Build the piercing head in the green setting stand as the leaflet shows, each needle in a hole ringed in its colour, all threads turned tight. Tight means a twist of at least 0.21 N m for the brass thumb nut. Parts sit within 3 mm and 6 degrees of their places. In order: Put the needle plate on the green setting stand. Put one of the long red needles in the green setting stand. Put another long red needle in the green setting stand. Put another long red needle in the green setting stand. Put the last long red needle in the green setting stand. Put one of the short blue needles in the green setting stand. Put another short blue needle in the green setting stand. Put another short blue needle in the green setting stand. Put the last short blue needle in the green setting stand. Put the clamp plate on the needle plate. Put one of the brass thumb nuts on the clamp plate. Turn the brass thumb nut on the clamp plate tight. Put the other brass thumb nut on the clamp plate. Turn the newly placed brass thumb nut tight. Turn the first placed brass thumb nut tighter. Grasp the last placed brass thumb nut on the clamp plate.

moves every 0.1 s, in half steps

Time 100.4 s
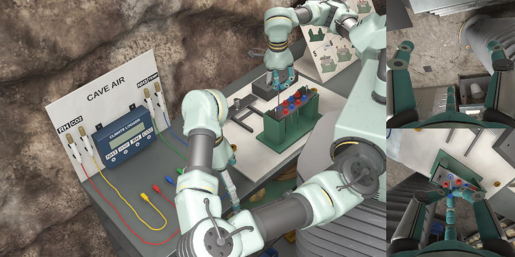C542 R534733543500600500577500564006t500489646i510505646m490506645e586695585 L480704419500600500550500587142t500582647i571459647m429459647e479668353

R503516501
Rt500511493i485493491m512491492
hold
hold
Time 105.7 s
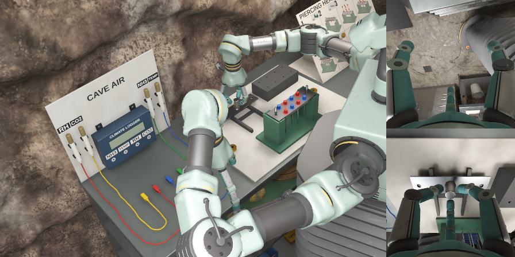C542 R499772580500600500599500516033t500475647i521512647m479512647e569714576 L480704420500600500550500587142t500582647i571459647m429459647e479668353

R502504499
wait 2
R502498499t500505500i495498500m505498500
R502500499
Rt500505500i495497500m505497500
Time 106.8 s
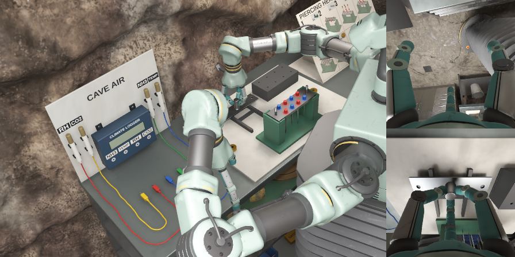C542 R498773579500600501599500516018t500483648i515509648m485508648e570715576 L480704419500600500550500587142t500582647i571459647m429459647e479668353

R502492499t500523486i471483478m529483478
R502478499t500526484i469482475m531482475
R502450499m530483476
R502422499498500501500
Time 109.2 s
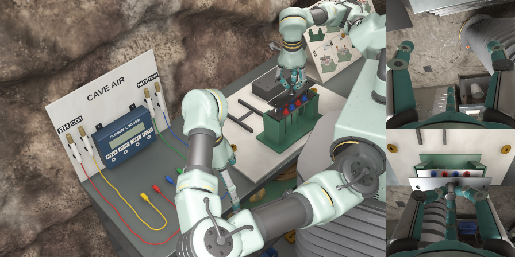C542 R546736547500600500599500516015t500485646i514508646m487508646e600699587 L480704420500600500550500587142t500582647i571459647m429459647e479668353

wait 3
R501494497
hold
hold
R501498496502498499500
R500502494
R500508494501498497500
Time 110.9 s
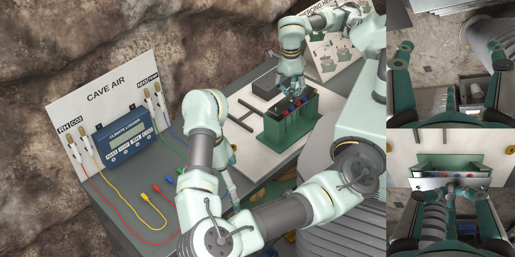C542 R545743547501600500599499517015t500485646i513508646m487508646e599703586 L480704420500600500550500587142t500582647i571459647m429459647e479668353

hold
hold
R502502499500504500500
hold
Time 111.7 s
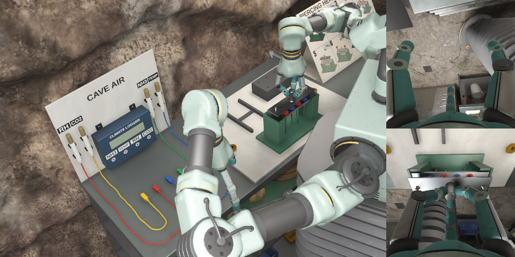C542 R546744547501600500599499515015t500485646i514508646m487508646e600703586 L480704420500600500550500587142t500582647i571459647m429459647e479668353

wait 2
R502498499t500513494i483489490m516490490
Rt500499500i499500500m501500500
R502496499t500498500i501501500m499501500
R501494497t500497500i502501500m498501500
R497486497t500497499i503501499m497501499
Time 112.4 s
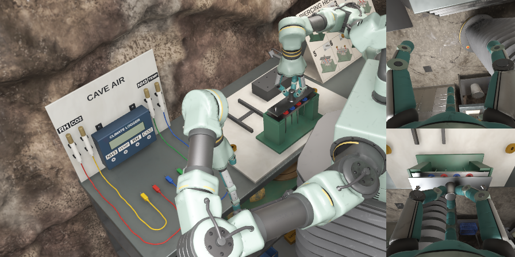C542 R546743547501600500599499514020t500482646i516510647m485509647e600703586 L480704420500600500550500587142t500582647i571459647m429459647e479668353

R487478492500496500500t500493500i507504500m493504500
R458480483500470500500t500490500i511506499m490506500
R428488471500440500500t500491501
R398494460500404500500i505503500
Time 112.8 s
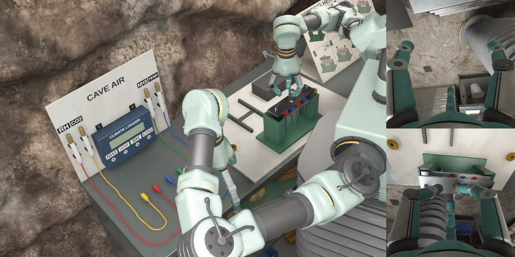C542 R539741545501600500596499529040t500473646i525514646m477514647e592701585 L481704420500600500550500587142t500582647i571459647m429459647e479668353

R386496454498382501500
R379498452499370503500t500499500m499500500e383470466
R379498454499366503500e384470457
R381498454499366503500e389470453
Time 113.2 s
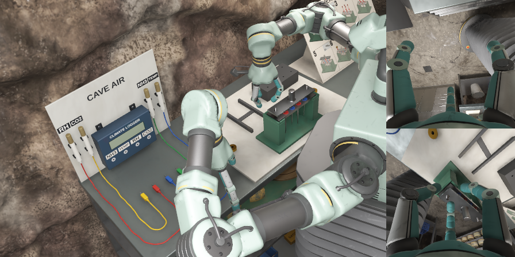C542 R518741537501600500551499586044t500470647i526515646m474515647e572695580 L480704420500600500550500587142t500582647i571459647m429459647e479668353

R382500456501368502500
R386514456501380502500
R394532460501400502500
R419560470498436501500
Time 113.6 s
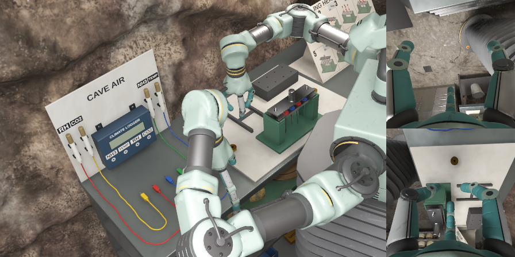C542 R498743529501600501481499598044t500470647i526515646m474515647e554690570 L480704419500600500550500587142t500582647i571459647m429459647e479668353

R446580481498468501500
R476598492
R493604498e494578489
R502604499
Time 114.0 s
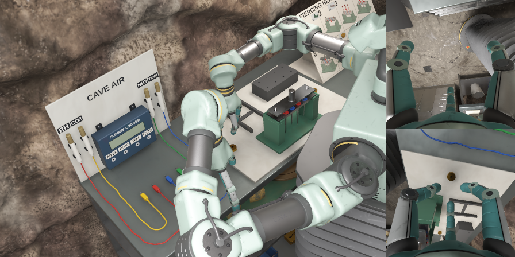C542 R490759527501600500467500594044t500470647i526515646m474515647e549699566 L480704419500600500550500587142t500582647i571459647m429459647e479668353

R504598501
R504578499
R503554501
R503528501
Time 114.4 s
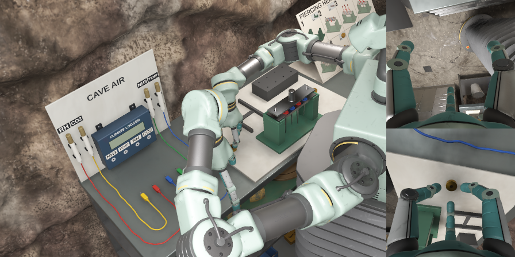C542 R490774526501600500467500594044t500470647i526515646m474515647e549709565 L480704419500600500550500587142t500582647i571459647m429459647e479668353

hold
hold
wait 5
R503496501
hold
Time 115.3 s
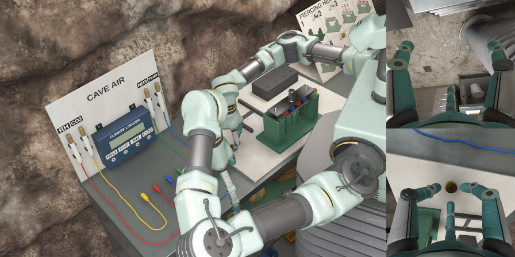C542 R490776527500600500467500594044t500470647i526515646m474515647e549710565 L480704419500600500550500587142t500582647i571459647m429459647e479668353

hold
R503504503500498500500
R504512505501496502500
R505526507
R505534507501496502500
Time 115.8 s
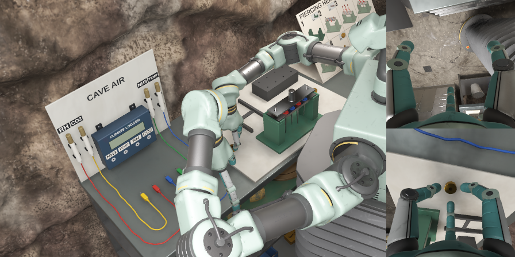C542 R490778527500600500466500594044t500470647i526515646m474515647e550711565 L480704419500600500550500587142t500582647i571459647m429459647e479668353

R504534505
R503526501
R504514499
hold
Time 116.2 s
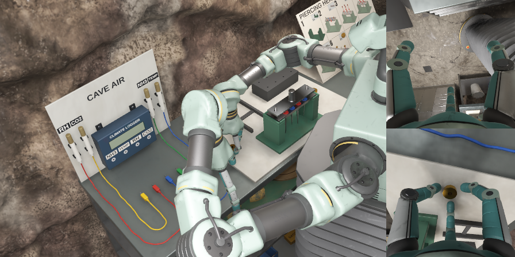C542 R490783528500600500465500594044t500470647i526515646m474515647e550714564 L480704419500600500550500587142t500582647i571459647m429459647e479668353

hold
hold
R503498501t500504500i497498500m504498500
R503500501t500505500i496497500
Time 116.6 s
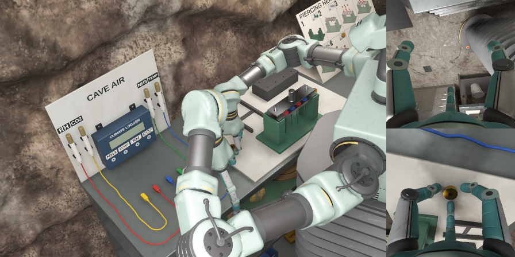C542 R490783528500600500465499594041t500472647i525515647m476514647e550715564 L480704419500600500550500587142t500582647i571459647m429459647e479668353

Rt500505500m504497500
R502502499t500505500i496498500m504497500
Rt500505500i496498500m504497500
R502502499t500505500i496498500m504498500
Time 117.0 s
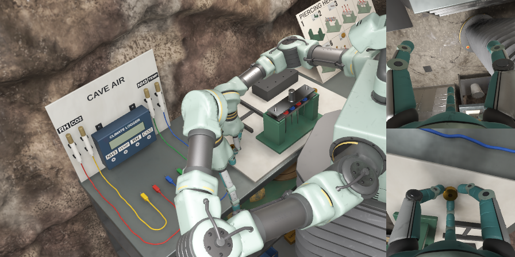C542 R490784527500600500465500594030t500478647i521512647m480511647e550715564 L480704419500600500550500587142t500582647i571459647m429459647e479668353

Rt500503500i496498500m505498500
R503496501t500499500i496498500m505498500
R503486501t500501500i499499500m501499500
R504472501t500508497i492495496m508495496
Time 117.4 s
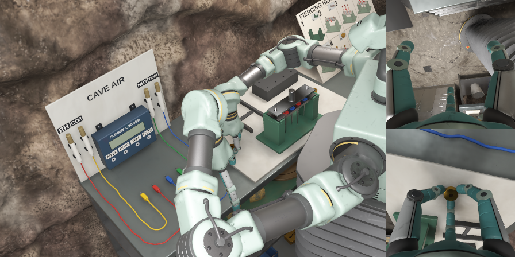C542 R490783528500600500465499594027t500479647i519511647m482510647e550715564 L480704419500600500550500587142t500582647i571459647m429459647e479668353

R504444501500494500500t500514494i484491491m516491491
R502416499500486500500t500517492i479489488m521488487e491452505
R502390499500468500500i480489489
R504378499499454498500
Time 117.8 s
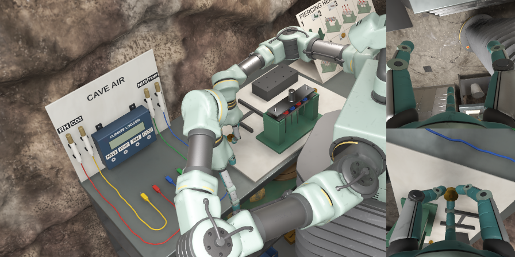C542 R490769527500600500454499589023t500482646i517510646m483510646e550707566 L480704419500600500550500587142t500582647i571459647m429459647e479668353

R509372501499444498500i481490490
R518374502499440498500
R536380506500440500500
R557390511500440500500e539426526
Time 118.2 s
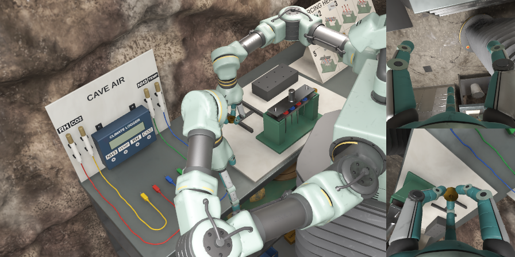C542 R494748528500600500426500567023t500482646i518510646m483510646e551690568 L480704419500600500550500587142t500582647i571459647m429459647e479668353

R582410515500440500500
R602432518499440498500
R616458522499440498500
R623476522499442498500
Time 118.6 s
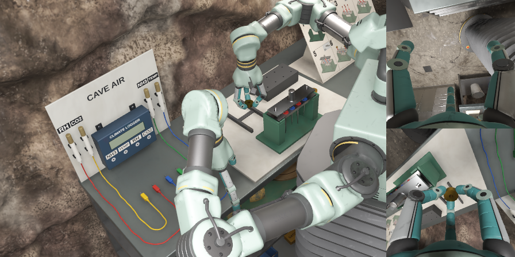C542 R511737531500600500407500536023t500482646i518510646m483510646e563681575 L480704419500600500550500587142t500582647i571459647m429459647e479668353

R618490521499446498500i481491490m520489488
R607496519500454500500
R582498515500472500500
R557498509
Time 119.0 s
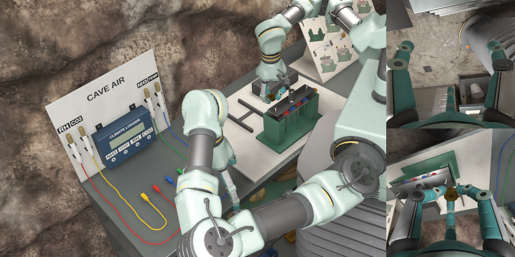C542 R528736534499600500401499512023t500482646i517510646m483510646e579679582 L480704419500600500550500587142t500582647i571459647m429459647e479668353

R529498504499496498500
hold
hold
hold
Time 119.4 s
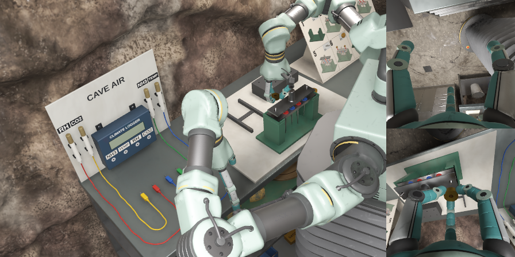C542 R530736535500600500401500511023t500482646i517510646m483510646e582679582 L480704420500600500550500587142t500582647i571459647m429459647e479668353

Ri480492490
R504498499
R504504499
R504514499
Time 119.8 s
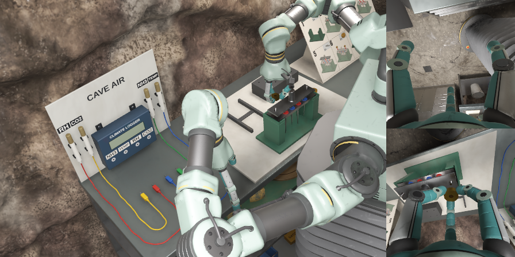C542 R530737535500600500401500511023t500482646i517511646m483510646e582679582 L480704419500600500550500587142t500582647i571459647m429459647e479668353

R504530499
R504540499
R504538499
R503528501
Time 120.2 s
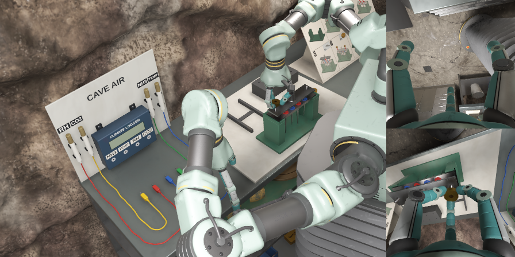C542 R531743534501600500401501511023t500482646i517511646m483510646e581683583 L480704420500600500550500587142t500582647i571459647m429459647e479668353

R503520501501500502500
R502514499
Rm521490488
R502502499
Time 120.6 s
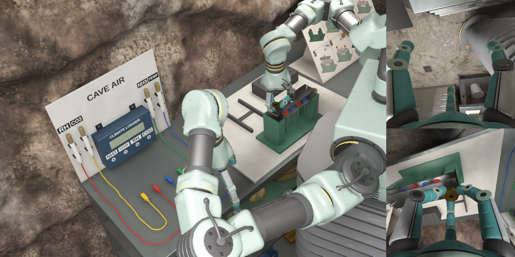C542 R531746534500600500401500511023t500482646i517511646m483510646e581685583 L480704419500600500550500587142t500582647i571459647m429459647e479668353

hold
hold
R500504500
R500510500500508500500
R500510500500548500500
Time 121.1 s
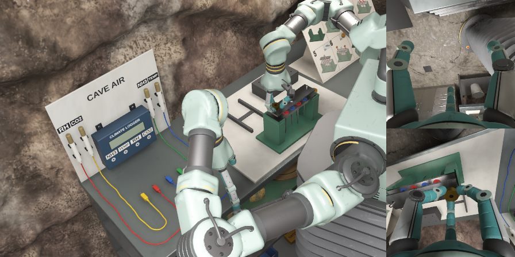C542 R531747534500600500401500512023t500482646i517511646m483510646e581686583 L480704419500600500550500587142t500582647i571459647m429459647e479668353

R500506500500592500500
R498500501500624500500
R498500501501636502500e496538501
R500500500501640502500
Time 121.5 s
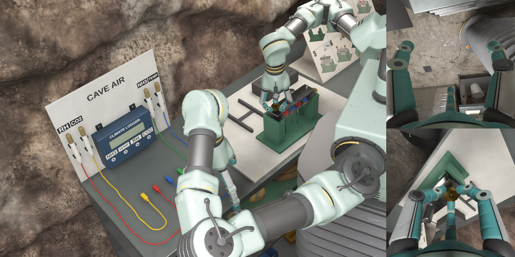C542 R530747534500600500426500567023t500482646i518510646m483511646e581690583 L480704419500600500550500587142t500582647i571459647m429459647e479668353

R501500502501640502500
R501500502500640500500i480493490
R501500502500640500500
R503500501501642502500
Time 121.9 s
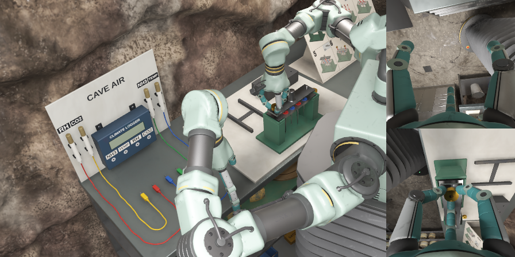C542 R530747534500600500500500600023t500482646i517510646m483511646e580696583 L480704419500600500550500587142t500582647i571459647m429459647e479668353

R503500501501642502500e497542497
R503500503501640502500
R503500503500640500500
R504500501500640500500
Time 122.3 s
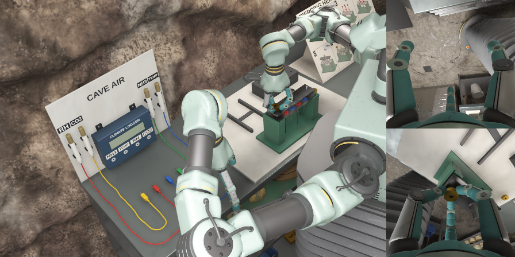C542 R530748534500600500575500567023t500482646i517510646m483511646e579702582 L480704419500600500550500587142t500582647i571459647m429459647e479668353

R504500501500640500500
R504500501500640500500i479494490e494524494
R506500500500640500500e497512497
R506500500500640500500e497504497
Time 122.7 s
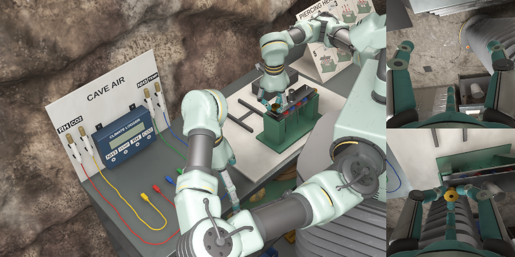C542 R530748535500600500599500489023t500482646i517511646m483511646e579707582 L480704420500600500550500587142t500582647i571459647m429459647e479668353

R506500498500638500500e500504500
R506500498500638500500e500506500
R506500498500638500500e497502499
R506500498500638500500e497502499
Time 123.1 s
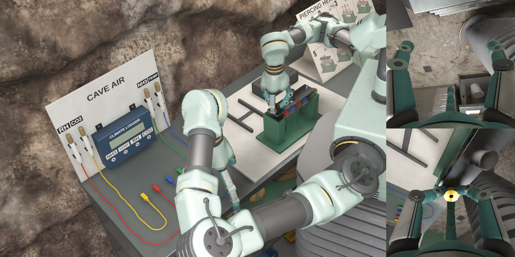C542 R530748535499600500558501419023t500482646i517511646m483511646e579707582 L480704420500600500550500587142t500582647i571459647m429459647e479668353

R505498496500638500500e495500498
R505498496500638500500e497500499
R503498497498640501500e497502497
R503500497498640501500e497500497
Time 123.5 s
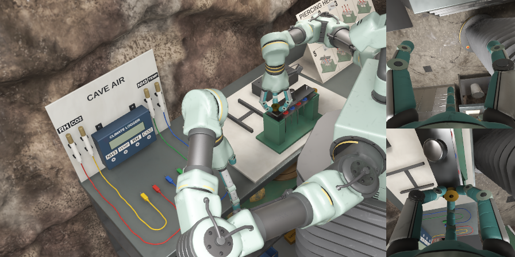C542 R530748535500600501479501402023t500482646i517511646m483511646e579707581 L480704420500600500550500587142t500582647i571459647m429459647e479668353

R503498497498640501500e500502500
R501498497500638500500
R501498497500630500500
R501498497500592500500
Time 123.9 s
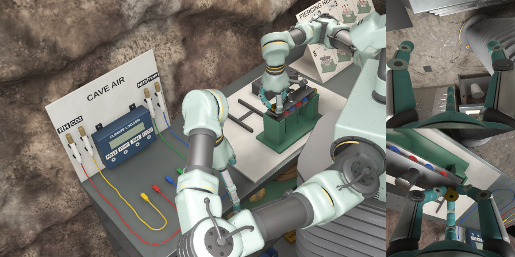C542 R531748535500600501414500449023t500482646i517511646m483511646e579709581 L480704419500600500550500587142t500582647i571459647m429459647e479668353

R499498498
R499498498500514500500
hold
hold
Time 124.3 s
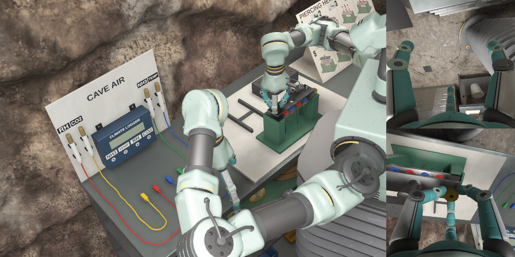C542 R531748535501600501405501469023t500482646i517511646m483511646e578710581 L480704420500600500550500587142t500582647i571459647m429459647e479668353

R499498498501496502500t500511495i484494493m516492492
R499498498501484502500t500504499i494498498m506497498
R499498498500446500500t500499500i501500500m499500500
R499498498500404500500t500498500i502501500m499501500
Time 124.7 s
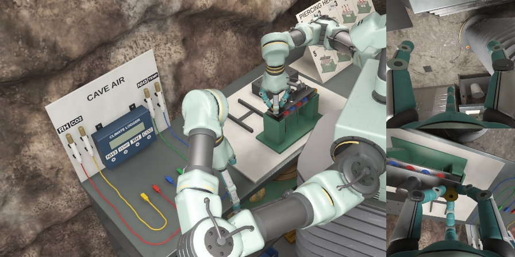C542 R530748535500600501412501453026t500480647i518511646m481510647e578709581 L480704420500600500550500587142t500582647i571459647m429459647e479668353

R500500500500372500500t500497500i503502500m498502500
R502500499498362501500t500497500i504502500m497503500
R504498499500360500500t500494499i504502500m495503499
R504496499500362500500t500495500m496502500
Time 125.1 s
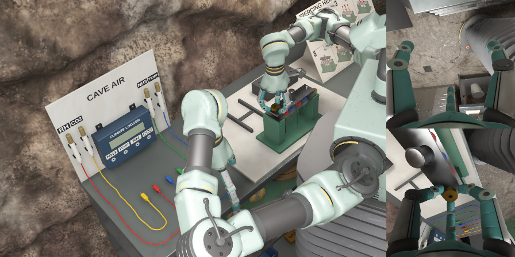C542 R530748535500600500474500404035t500475646i522513646m478513646e580703582 L480704420500600500550500587142t500582647i571459647m429459647e479668353

R502496499500360500500i502501500
R502498499499362498500
R503498501500362500500i501500500
R503498501500362500500
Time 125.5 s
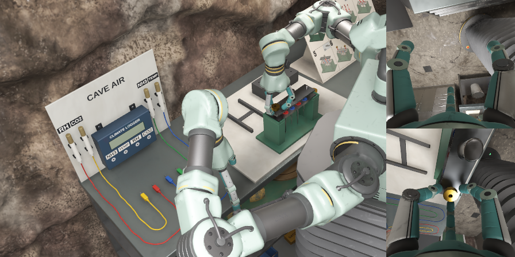C542 R530748535500600500554500416039t500473647i523514646m476514647e580697583 L480704419500600500550500587142t500582647i571459647m429459647e479668353

R503496501500362500500
R504498499500360500500
R502498499500362500500
R502498499500360500500
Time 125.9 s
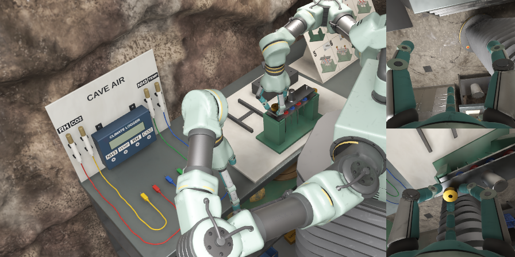C542 R530748535500600500599500483039t500473647i523514646m476514647e581691583 L480704419500600500550500587142t500582647i571459647m429459647e479668353

R502496499500362500500
R502496499500362500500
R504498499500362500500
R502498499500360500500
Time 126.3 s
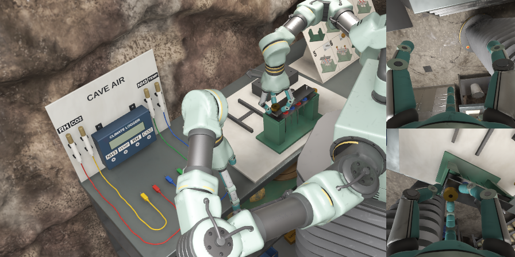C542 R530748535500600500579500562039t500473647i523514646m476514647e581685583 L480704419500600500550500587142t500582647i571459647m429459647e479668353

R502498499500360500500
R502498499500362500500
R502498499500362500500
R503498501500362500500
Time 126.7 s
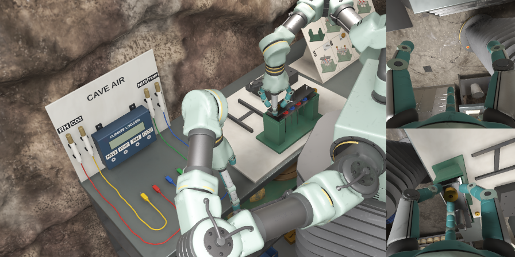C542 R530748535500600500507500600039t500473647i523514646m476514647e581681582 L480704419500600500550500587142t500582647i571459647m429459647e479668353

R504498501500360500500
R502496499500360500500
R504498499500360500500
R502498499500362500500
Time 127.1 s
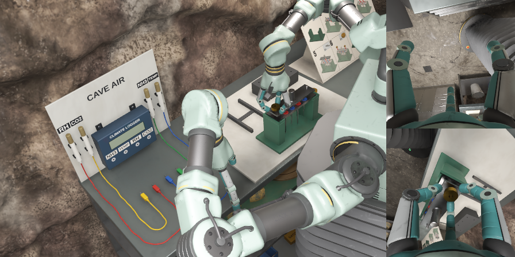C542 R530748535500600500430500572039t500473647i523514646m476514647e581676582 L480704419500600500550500587142t500582647i571459647m429459647e479668353

R502498499500362500500
R502498499500370500500
R502496499502408499500
R502498499500452500500
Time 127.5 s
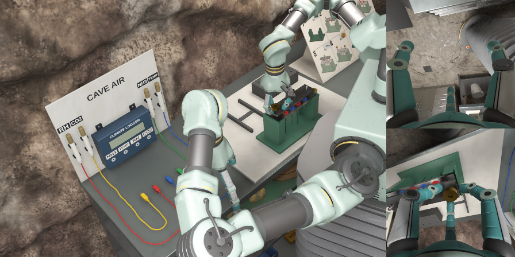C542 R530748535500600500401500511039t500473647i523514646m476514647e581673581 L480704419500600500550500587142t500582647i571459647m429459647e479668353

hold
R503498501500498500500
hold
Rt500504500i497498500m504498500
R502498499500504500500t500512500i490494500m511494500
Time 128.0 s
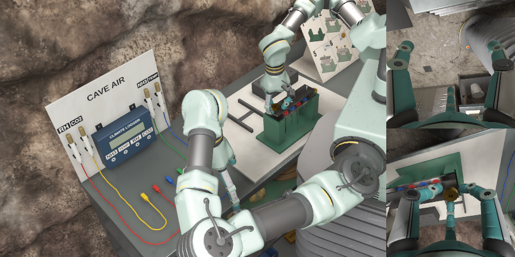C542 R530748535500600500400500508035t500475647i522513646m478513647e581672581 L480704419500600500550500587142t500582647i571459647m429459647e479668353

R502500499500508500500t500512500
R502500499500514500500t500512500i490494500m511494500
R503500501500526500500t500504498i497498498m504497497
R502500499500560500500t500510494i489494493m512492492
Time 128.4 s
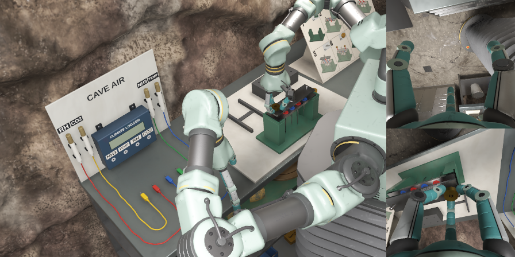C542 R530748535500600500402500518025t500480648i518510648m483511648e581673581 L480704419500600500550500587142t500582647i571459647m429459647e479668353

R502502499500598500500t500516490i481489487m519488486
R502500499500626500500t500515492i482490489m517489489
R502498499501636502500t500512495i486493493m513491493
R502496499501638502500t500512494i485492492m514491492
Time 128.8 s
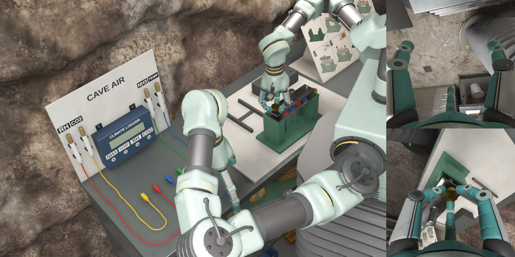C542 R530748535500600500439500579023t500480647i517510646m484509646e581676582 L480704420500600500550500587142t500582647i571459647m429459647e479668353

R502496499501638502500t500513494m515491492
R500498500501638502500
R500496500500638500500i485491492
R503496501500638500500
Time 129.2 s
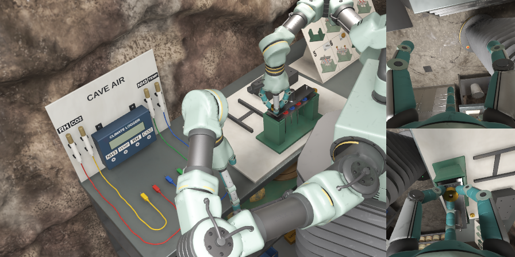C542 R530748535500600500517500599023t500480646i517510646m483509646e581681582 L480704419500600500550500587142t500582647i571459647m429459647e479668353

R503496501500638500500t500515493i483490490m518490490
R503496501501638502500i482490490e501518502
R503498501501638502500t500516492i481489489m519489489
R503496501501638502500
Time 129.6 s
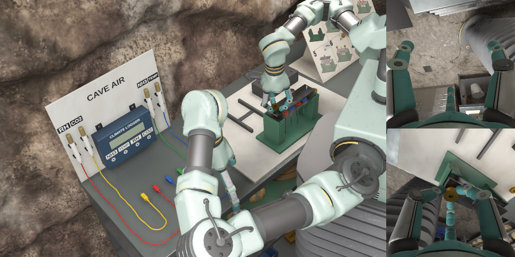C542 R530748535500600500584500554023t500480646i517510646m484509646e581685583 L480704419500600500550500587142t500582647i571459647m429459647e479668353

R503496501500638500500
R503496501500638500500t500516492
R504496501500638500500
R504496501500638500500
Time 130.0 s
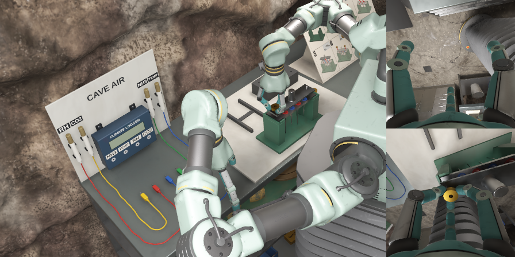C542 R530748535500600500597500475023t500481646i517510646m483509646e581690583 L480704419500600500550500587142t500582647i571459647m429459647e479668353

R504496501500638500500
R504496501500638500500
R504496501500638500500
R504496499500638500500
